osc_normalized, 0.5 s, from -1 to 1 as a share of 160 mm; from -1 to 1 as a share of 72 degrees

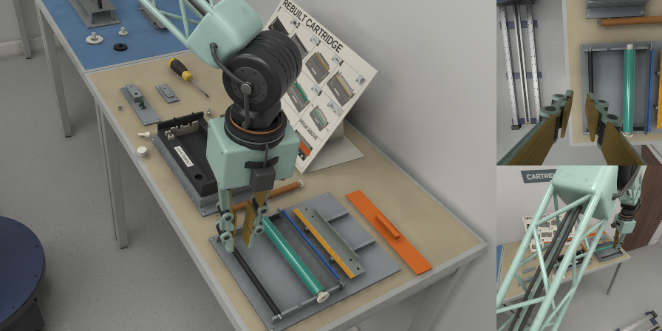R 529 -734 132, -2 2 -100, 98 -17 -2, 24. Base. Camera 197 -1220 818, 43 62 -66, 86 -50 8

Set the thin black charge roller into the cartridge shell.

[0.136, -0.094, -0.229, 0.004, 0.002, 0.114, 0.72, 0.000, 0.000, 0.000]
